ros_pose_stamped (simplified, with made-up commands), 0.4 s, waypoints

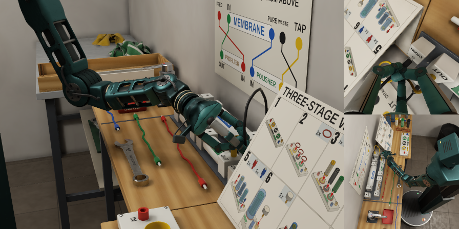R 398 -532 100, 48 -66 -58, 49 75 -45, 5, tips 0 -7 153, -13 -7 128, -9 5 151. Base. Camera -184 -1300 538, 44 83 -34, 88 -48 -3
pose: {position: {x: 0.3978, y: -0.5321, z: 0.0998}, orientation: {x: 0.161, y: 0.874, z: -0.317, w: 0.331}}
gripper: {position: 0.0049}
thumb: {thumb_x: 0.0000, thumb_y: -0.0071, thumb_z: 0.1527}
index: {index_x: -0.0127, index_y: -0.0073, index_z: 0.1285}
middle: {middle_x: -0.0091, middle_y: 0.0052, middle_z: 0.1513}
base: {forward: 0.0000, left: 0.0000, turn_left: 0.000}

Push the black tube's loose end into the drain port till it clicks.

pose: {position: {x: 0.3975, y: -0.5333, z: 0.0835}, orientation: {x: 0.161, y: 0.874, z: -0.317, w: 0.331}}
gripper: {position: 0.0144}
thumb: {thumb_x: 0.0000, thumb_y: 0.0124, thumb_z: 0.1383}
index: {index_x: -0.0120, index_y: -0.0067, index_z: 0.1284}
middle: {middle_x: 0.0111, middle_y: -0.0063, middle_z: 0.1363}
base: {forward: 0.0000, left: 0.0000, turn_left: -0.001}
